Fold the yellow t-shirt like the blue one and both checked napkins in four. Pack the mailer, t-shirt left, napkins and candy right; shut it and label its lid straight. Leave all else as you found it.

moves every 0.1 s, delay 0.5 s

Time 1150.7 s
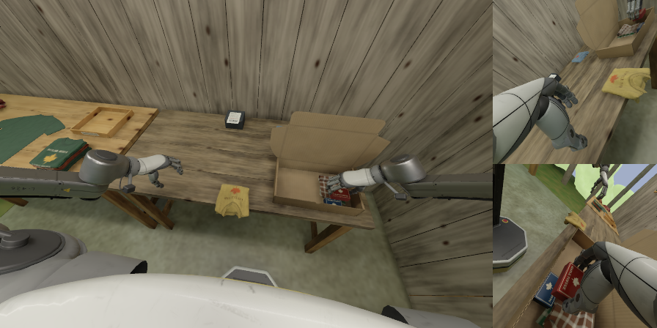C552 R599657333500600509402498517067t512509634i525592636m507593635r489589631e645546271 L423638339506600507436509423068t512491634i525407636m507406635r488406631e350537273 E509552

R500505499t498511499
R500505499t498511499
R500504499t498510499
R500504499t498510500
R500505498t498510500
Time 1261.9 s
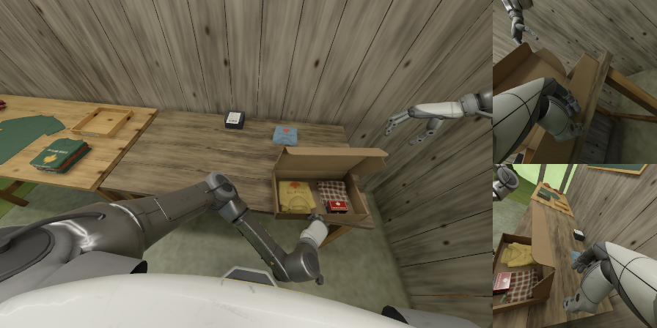C552 R636601358488599498422492562061t512512634i525589636m507589635r489590631e647544263 L565675303506586551425538445023t515469634i525430635m506430635r489430631e472614309 E509552

L499499506500500500500e497501500
L499499506e497500501
L499499505r500499500
L499499505
L499499505
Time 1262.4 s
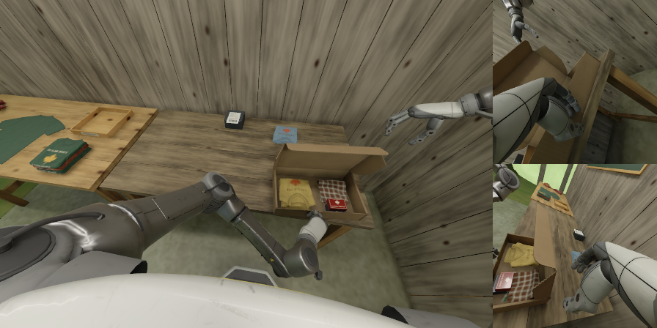C552 R636601358488599498422492562061t512512634i525589636m507589635r489590631e647544263 L565675306506586551425538445023t515469634i525430635m506430635r488430631e470615310 E509552

L499499505r501499500
L499499505
L500499505
L500499505r500499500
L499499506
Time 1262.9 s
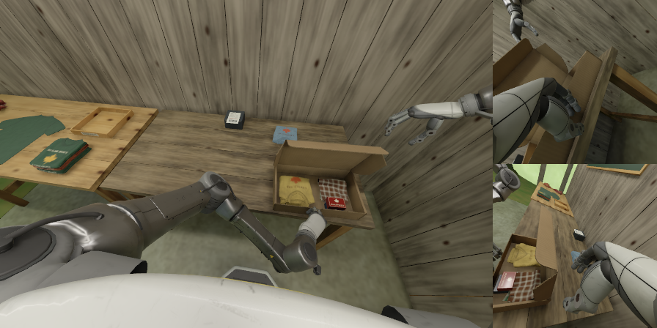C552 R636601358488599498422492562061t512512634i525589636m507589635r489590631e647544263 L565675309506586551425538445023t515469634i525430635m506430635r488429632e468615310 E509552

L499499506
L499499505
L499499504r499499500
L499500505
L499500505
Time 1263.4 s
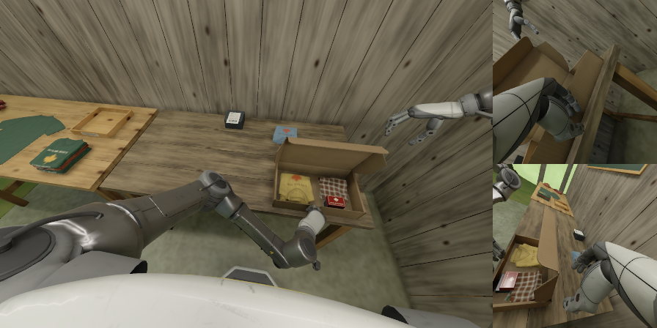C552 R636601358488599498422492562061t512512634i525589636m507589635r489590631e647544263 L565675312506586551425538445023t515469634i525430635m506430635r489429631e468614311 E509552

L499499505
hold
hold
hold
hold
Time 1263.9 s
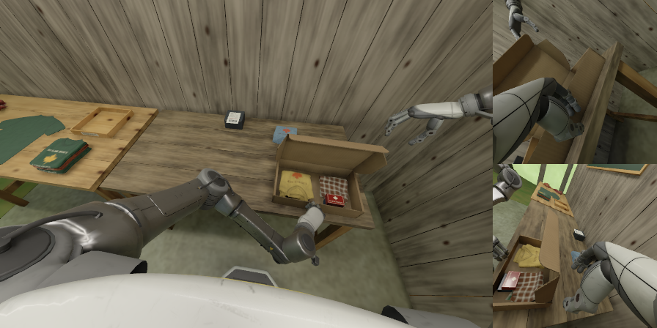C552 R636601358488599498422492562061t512512634i525589636m507589635r489590631e647544263 L565675315506586551425538445023t515469634i525430635m506430635r488429631e467614312 E509552

R499499499500501501500i500501500r500501500 L498498496i500499500r500498501
R499499499499502502500t500499500i500502500m500501500 L497497494t500501500m500499500e502498502
R499499498499502502500r500501500 L497496492
R499499498500502502500m500501500r500501500 L496495492t500501500i500499500r500500499
R498499498500503502500t500499500m500501500r500501500 L495494492
R498498499499503502500t500499500i500501500m500501500r500501500 L494493492500500501500t500501500i500499500m500499500
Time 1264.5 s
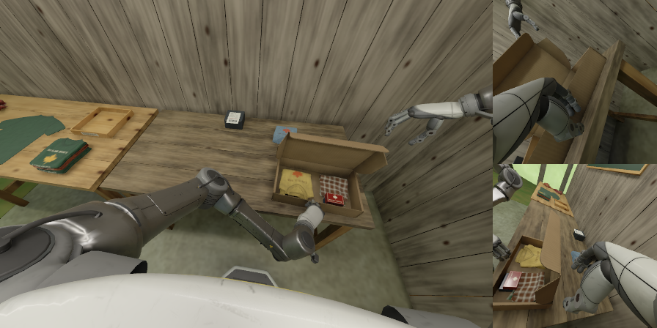C552 R636601358488599498422492562061t512512634i525589636m507589635r489590631e647544263 L565675317506586551425538445023t515469634i525430635m506430635r488429631e466613313 E509552

R499498499499502502500m500501500r500501500 L494493493
R499499499499502502500t500499500i500501500m500501500r500501500 L493493494t500502500i500498500m500498500r500498500
R499500499499503503500t500499500m500501500r500501500 L493492495t500502500i500498500m500498500
R499500498499503503500t500498500i500501500m500501500r500501500 L492491495
R499500498499503503500m500501500r500501500 L492490497499500500500t499503500i500497500m500497500r500497500
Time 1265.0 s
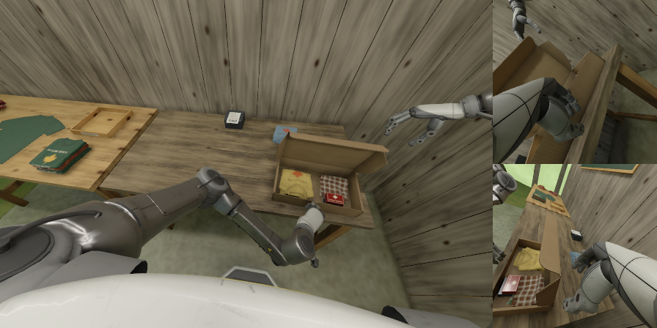C552 R636601358483599497425489566063t512511634i525591636m507591635r488591631e647544262 L563672313506586551425538445025t515470634i525428635m506429635r488428631e466613313 E509552

R499500498499504503500i500501500m500501500r500501500 L491489499t500502500i500498500r500498500e493493508
R499500499499504503500i500501500m500502500r500501500 L488487502498501500500t499504500i500496500m500496500r500496500e489490511
R499501499499503503500t500499500i500502500r500501500 L485485504497502499500t500502500i500499500m500498500r500498500e484489513
R498501499498503503500r500501500 L481483506496502499500t499504500i500496500m500496500r500496500e479488515
R498501499498504503500t500498500r500502500 L478481507496502500500t500502500i500498500m500499500r501499500e476487516
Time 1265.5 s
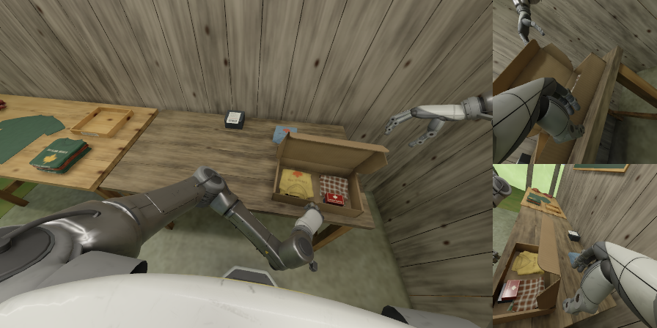C552 R636601357478598496429487570066t512509634i525592636m507592635r488593631e647545262 L560668310506586550425537445030t515472634i525426635m506426635r488426631e464613314 E509552

R499501499499504503500m500501500 L475479509496502500500t499504500i500495500m500496500r501496500e473484517
R500501498499504504500i500501500 L472478510496502500500t500502500i500499500m500499500r500499500e470481518
R499501498499504504500t500499500m500501500r500501500 L470476512496502500500t499504500i500496500m500496500r500496500e467478517
R499502498499504503500t500499500i500501500m500501500 L470476513496502500500t500502500i500499500m500499500r500498500e465476516
R499502498498504503500 L469476514496502500500t499504500i500496500m500496500r500495500e464474514
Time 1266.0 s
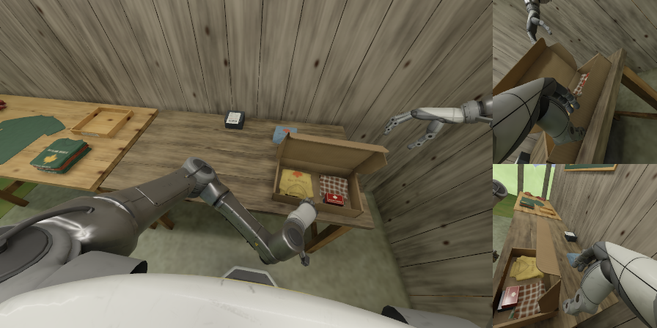C552 R636602357472596495435485575070t512508634i525594636m507594635r488594631e647547261 L552661312508589545424534445040t514477634i525421635m506421635r488420631e456609320 E509552

R499502499498504504500t500499500i500501500m500502500r500501500 L470475515496502500500t500501500i500499500m500499500r500499500e463471513
R499502499499504504500t500499500i500501500 L472476516495502500500t499504500i500496500m500496500r500496500e464470511
R499503499499505504500t500499500i500501500r500501500 L475477517495502500500t500501500i500499500m500499500r500499500e466469509
R500503498498505504500t500499500i500501500r500501500 L480479517495502500500t499504500i500496500m500496500r500496500e470470506
R499502498498504504500t500498500i500502500m500501500r500501500 L485481517495502499500t500501500i500499500m500499500r500499500e473470505
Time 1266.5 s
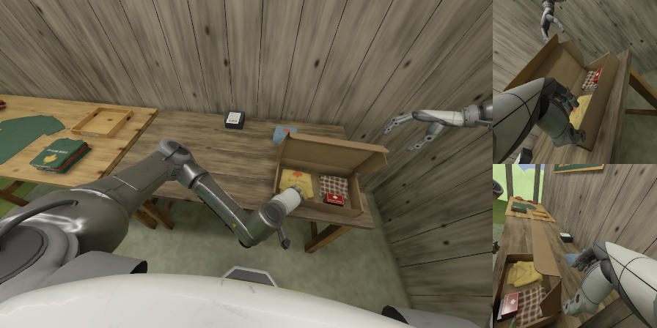C552 R636604357465594495442483580072t511507634i525595636m507595635r488596631e648548260 L538649318510592538421530446048t513481634i525417635m506417635r489416631e439598329 E509552

R499502499499504504500r500501500 L489483521493502497500t499504500i500496500m500496500r500496500
R499503499499504504500 L491483528491502495500t500501500i500499500m500499500r500499500
R498503499499503502500 L493483537489502494500t499504500i500496500m500496500r500496500
R497504499 L495483544489502494500t500501500i500499500m500499500r500499500e478467500
R497504500500500500500 L496483549489502494500t499504500i500496500m500496500r500496500e486467501
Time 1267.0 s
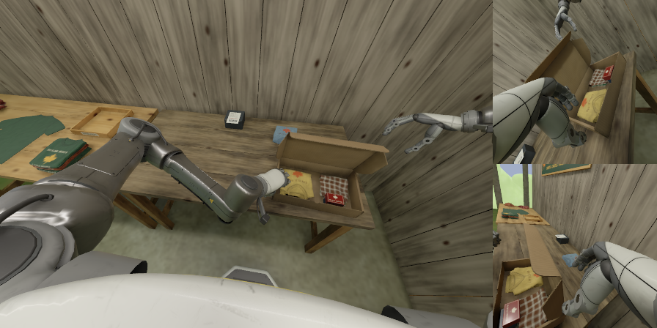C552 R637605357457590495450481585075t511506634i525597636m507597635r488597631e648551259 L525637327511595529419526447056t513485634i525413635m506413635r489412631e420582334 E509552

R497505500 L497484552489502494500t500501500i500499500m500499500r500499500e493470502
R497505500 L498486553490502493500t499504500i500496500m500496500r500496500e500469504
R497506500 L499487551490502493500t500502500i500499500m500498500r500499500e510468507
R497506500 L500488547490502494500t499504500i500496500m500495500r500496500e518467509
R496506500 L501489542490501494500t500502500i500499500m500497500r500499500
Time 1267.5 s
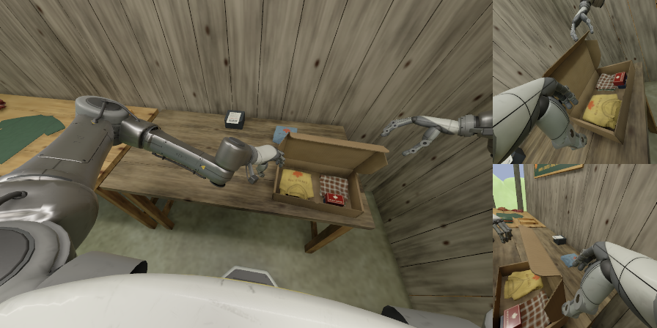C552 R636608357453588496455481587077t511504634i525598636m507598635r488598631e649552258 L522628346521597510419523446063t512489634i525409635m506409635r489408631e406566334 E509552

R496506500 L500491535490501494500t499503500i500497500m500495500r500497500
R495505500 L499493528490501495500m500497500
R495505500 L499495518492501496500t500503500i500497500m500497500r500497500
R495505500 L500497509494501496500
R495505499 L504500502t500502500i500498500m500497500r500498500
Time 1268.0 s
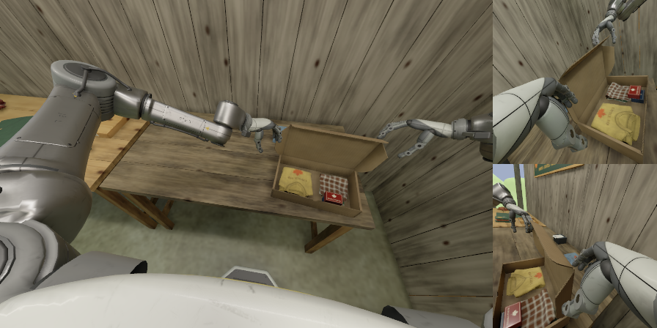C552 R635611358453588495455481587077t511504634i525598636m507598635r488598631e648554259 L523622372531594489419521445072t511493634i525405635m506405635r489404631e408548337 E509552

R495505499 L508501498t500501500i500499500m500498500r500499500
R496504499 L512502496
R497504499 L515503496500500500500i500501500m500501500r500502500
R497504499 L517504496t500499500
R496504499t500501500m499499500r500499500 L516503496t500494500i499504500m500502500
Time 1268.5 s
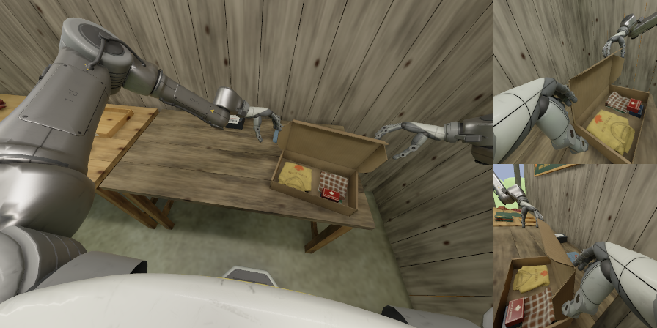C552 R633615358453588495455481587077t511504634i525598636m507598635r488598631e648556260 L524619383539588474420519444079t511497634i525402636m507401635r489401631e422533340 E509552

R496503499t500504500 L513503496t500489500i499506500m500503500
R496503499t500509500i500497500m500498500r500498500 L511502496t500490500i500506500m500503500r500502500
R496503499t500501500i500498500 L509502497t500502500i500499500m500500501
R496503499t500503500m500498500 L507502497i500498500m499499501r500502500
R496503500t500497500i500499500r500499500 L506502497i500498500
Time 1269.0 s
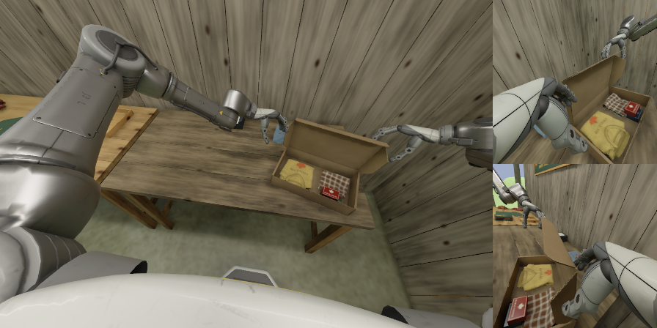C552 R632618359453588495455481587077t511504634i525598636m507598635r488598631e648558260 L532620382539588474420519444079t511497634i525402636m507402635r489402631e427535341 E509552

R496502499t500499500r500498500 L505501497r500502500
R496502498i500498500m500499500 L504501497t500496500i500502500m500501500
R496502498i500501500m500498500 L503500497t500490500i500505500m500502500r500502500
R496502499t500505500i500499500m500499500r500496500 L503500497t501486499i500507500m501503499
R497502499t500508500i500497500m500498500 L503501497t500502500i501500500m501499500
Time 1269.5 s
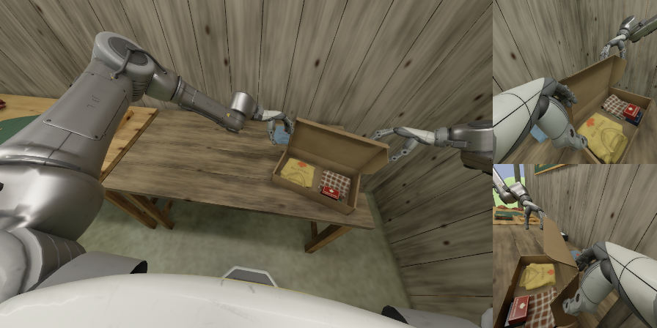C552 R631620359453588495455481587070t512510634i525596636m506595635r488596631e648559260 L537622381539588474420519444071t512492634i524405636m506406636r489404631e431538342 E509552

Rt500508500m500499500 Li500497500
R498499499t500507500i500496500m500497500r500497500 L500500498t499508500m500497500
Rt500505500i500495500m500497500r500497500 Lm500497500
Rt499504500r500497500 Lm500497500
Rt499502500r500497500
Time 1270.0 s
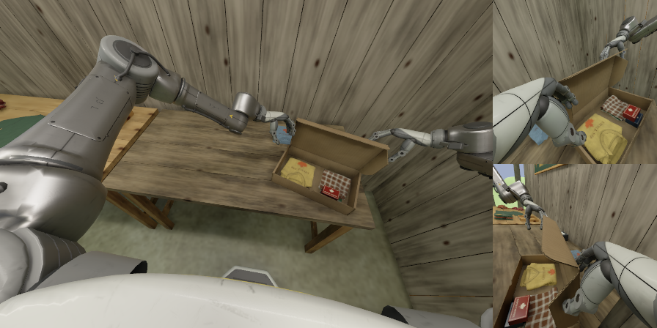C552 R629622359453588495455481587068t512510634i525595636m506593635r488592631e647560260 L540622381539588474420519443056t513482634i525411636m506409635r489406631e432540342 E509552

R498499498t499501500i500497500m500499500 Lm500497500
Rt499501500i500498500
R499499498t500501500i500499500 L497499499
R500499498t500501500i501500500r500501500 L493499500
R501499498t500500499i500501500m500501500r500502500 L490499501m500500501r500501500
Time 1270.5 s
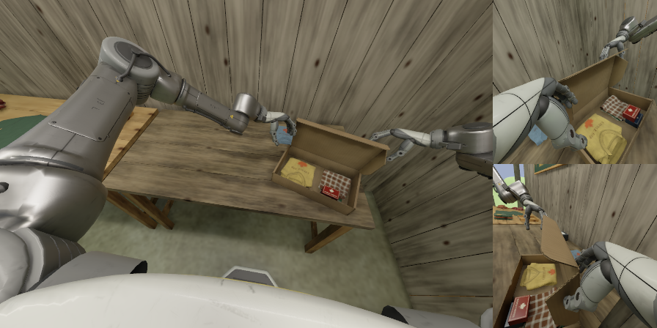C552 R629622359453588496455481587060t513515634i525592635m506590635r489587631e647560260 L540623380539588474420519443067t512491634i525407636m507408635r489406631e433540342 E509552

R501498499t500501500i500499500r500501500 L489499501
R502498499t500499500i499500500r500501500 L489499501m500502500
R502498498t500500501 L488499501m500501500
R502498498t499495500i500504500m500504500r500505500 L487499501t500498500i500501500
R503497498t500498500i501500500m500501500r500503500 L487499501t500493500i500504500m500502500
R503497498t499495500i501503500m500503500r500505500 L488499501t501488499i500506500m500503499
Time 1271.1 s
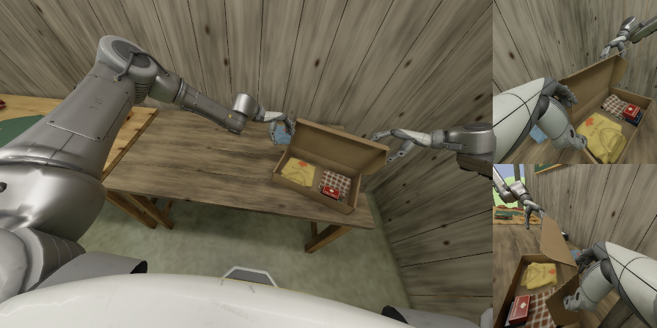C552 R630623358453588495455481587060t513515634i525593635m506589635r489587631e647560260 L538623381539588474420519443068t512491634i525407636m506406635r489407631e431539342 E509552

R503497498t500498500i501500500m500501500r500502500 L489499501t500501500i501500500m500501500r500501500
R503498498t499495500i500504500m500504500r500505500 L490500501i500498500
R503498498t500498500i500501500m500501500r500502500 L491500500t499504500i500500499m500502500r500503500
R502497498t499496500i500502500m500503500r500504500 L493500499501501501500t500501500i500500499m500501500r500501500
R502496498t500498500r500502500 L496499498503504501500i500501500
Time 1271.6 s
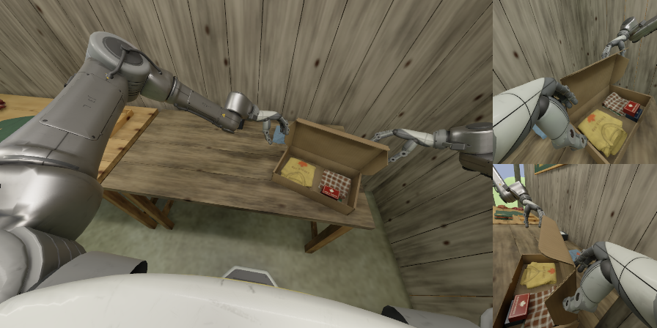C552 R632622358453588495455481587066t512511634i525595635m506592635r488591631e647560260 L532622382539588474420519444064t512489634i524409636m506408636r489407631e428538342 E509552

R503497497t500498500m500502500r500502500 L499500497506508502500m500501500r500501500
R504497497t500498500m500502500r500502500 L500503496509511503500m500501500r500501500
R503497498 L501506495510513503500t500497500i500502500r500502500
R502497498r500501500 L501510493510514504500t500493500i500504500m500502500r500502500
R502496498 L501512492510514504500t500499500i500501500m500501500
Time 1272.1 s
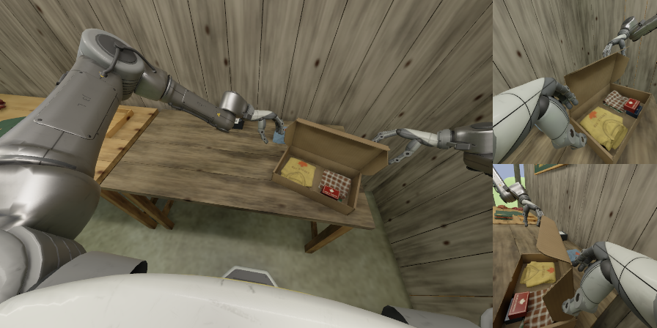C552 R634621358453588495455481587073t511507634i525597636m506595635r488596632e647560260 L528623383538589474419519444061t512488634i525411635m506410635r489409631e426537341 E509552

R503496498 L501514491511514503500t500501500i500501500
R502496498 L502516491511514503500t500501500m500501500r500501500
R501496497 L502519489511514504500
R502495497 L502520489511514504500t500498500i500501500r500502500
R503495497 L502520490511514504500t500493500i500504500m500502500r500502500
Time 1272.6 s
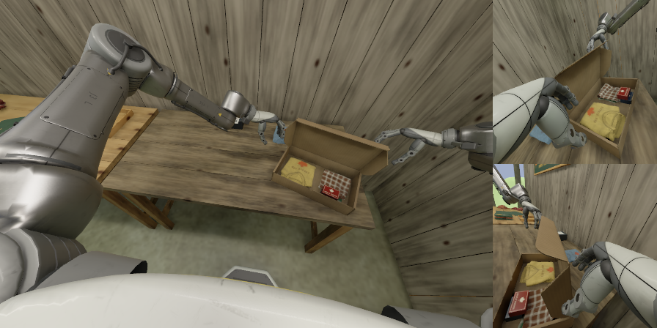C552 R636620357453588495455481587077t511504634i525598636m506598635r488599632e647560260 L528626382529594482409521465057t513485634i525413635m506411636r489411631e431535342 E509552

R502495498 L502520491511514504500t500499500i500501500m500501500
R502495498 L502521491511514504500t500495499i500503500m500503499r500502500
R502495497 L502520492511514503500t500501500i500499500m500502500
R501495497 L502518493511514503500i500500501m501500500r500501500
R501494497 L502517494510513503500t500499500i500501500m501500500r500501500
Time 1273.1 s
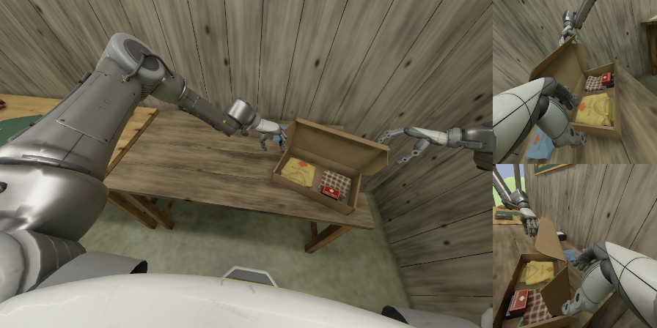C552 R638619356453588496455481587078t511504634i525598636m506598635r488599632e647559260 L529636378519598495402519495055t513485634i525414635m506413636r489413631e436539342 E509552

R501494497 L502516496508510503500t500501500i500501500
R501494497 L502514497505508502500t500498500i500502500m500501500r500501500
R501494497 L502513498503505501500t500501500i500501500m499502500
R501494498 L502512498502504501500i500500499
R501494498 L502512499502504500500t500501500i500500499m499500500
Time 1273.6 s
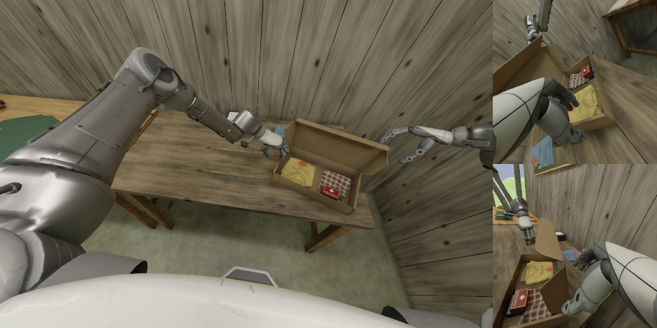C552 R640617356453588495455481587078t511504634i525598636m506598635r488599632e648558259 L531647374513598512404510525050t513482634i525416636m506415635r489415631e441545343 E509552

R500495497 L502512498501504500500t500499500m500501500r500501500
R500495497 L502511498501503501500
R500495497 L502510499502503501500i500500501
R500494497 L501510499502503500500i500499501
R500495497 L501509500501502500500t500499500r500501500
